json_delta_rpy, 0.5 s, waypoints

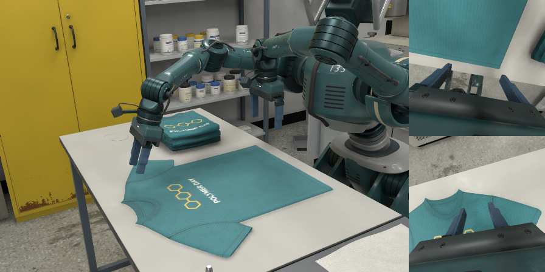R 675 -88 874, 34 -1 -94, -1 -100 1, 50. L 274 -63 933, -3 -4 -100, 0 -100 4, 110. Base. Camera 962 920 1348, -41 -84 -36, -89 46 -5

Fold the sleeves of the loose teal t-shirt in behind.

{"right": {"position": {"x": 0.9, "y": 0.1, "z": -0.4}}, "left": {"position": {"x": -0.4, "y": 2.3, "z": -4.6}, "rotation": {"roll": 1.7, "pitch": -1.4, "yaw": 0.4}}, "base": {"forward": -0.6, "left": -0.2, "turn_left": 0.0}}
